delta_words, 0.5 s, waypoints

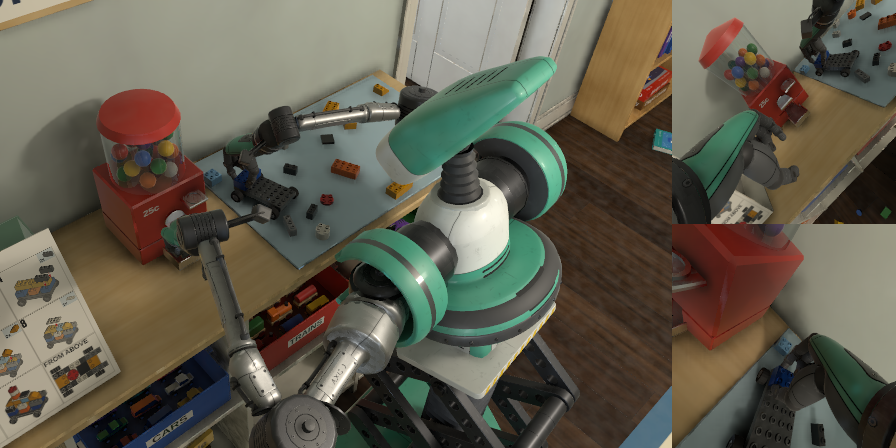R -146 1079 1161, -1 100 0, -84 -1 55, 14, tips 15 25 124, 15 65 125, 7 44 67, -9 41 59, -21 40 54. L -181 961 814, 1 100 1, 44 1 -90, 29, tips 15 -17 124, 15 -77 126, 6 -44 74, -10 -40 66, -22 -39 59. Base. Camera 1140, 5 72 69, 100 -6 0

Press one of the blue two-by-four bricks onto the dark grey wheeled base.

R down 17 away 1 tipright 1 close 14t504535486i507467484m500500497r499500499l500501497 L down 1 away 1 tipaway 0 close 1t500500501i500500500m500500500r500500500l500500500 B500500500
